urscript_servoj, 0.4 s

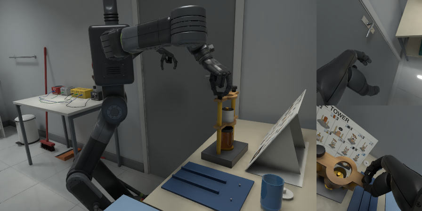R joints 100 55 -104 129 59 -101 121, 400 -265 306, 1 1 -100, 66 -75 0, 19, tips 13 28 124, 24 62 125, 7 62 125, -10 42 56, -22 42 51. L joints -20 63 44 132 66 -89 26, 324 426 344, 0 0 -100, -100 -10 0, 70, tips 15 -4 124, 24 -89 126, 6 -90 126, -10 -40 66, -22 -39 59. Torso joints 379. Base. Camera 42 -1089 503, 12 96 -27, 99 -14 -5
servoj([1.7516, 0.9521, -1.8168, 2.2457, 1.0365, -1.7693, 2.1191]) # right
rq_move(205) # right
set_thumb([0.013, 0.028, 0.124]) # right
set_index([0.024, 0.062, 0.125]) # right
set_middle([0.007, 0.062, 0.125]) # right
set_ring([-0.010, 0.042, 0.056]) # right
set_little([-0.022, 0.042, 0.051]) # right
servoj([-0.3523, 1.1059, 0.7755, 2.2982, 1.1511, -1.5566, 0.4500]) # left
rq_move(68) # left
set_thumb([0.015, -0.004, 0.124]) # left
set_index([0.024, -0.089, 0.126]) # left
set_middle([0.006, -0.090, 0.126]) # left
set_ring([-0.010, -0.040, 0.066]) # left
set_little([-0.022, -0.039, 0.059]) # left
set_torso([0.379])
set_base([0.000, 0.000, 0.0000])

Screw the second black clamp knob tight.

servoj([1.8270, 0.7860, -1.9066, 2.0779, 1.3020, -1.8893, 2.5448]) # right
rq_move(245) # right
set_thumb([0.019, 0.053, 0.115]) # right
set_index([0.021, 0.046, 0.120]) # right
set_middle([0.005, 0.049, 0.119]) # right
set_ring([-0.010, 0.044, 0.056]) # right
servoj([-0.3517, 1.1062, 0.7756, 2.2964, 1.1524, -1.5562, 0.4492]) # left
set_ring([-0.010, -0.040, 0.065]) # left
set_little([-0.021, -0.039, 0.059]) # left
